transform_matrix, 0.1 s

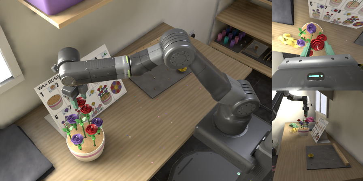R 526 481 1119, 0 0 -100, 30 -96 0, 47. Base. Camera -121 824 1988, 45 -47 -76, -72 -69 0
matrix: 0.955 0.296 -0.002 0.526 0.296 -0.955 -0.004 0.481 -0.003 0.004 -1.000 1.119; gripper: 0.047
base: 0.000 0.000 0.000

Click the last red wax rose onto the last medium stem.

matrix: 0.953 0.304 0.003 0.530 0.304 -0.953 0.000 0.534 0.003 0.001 -1.000 1.110; gripper: 0.041
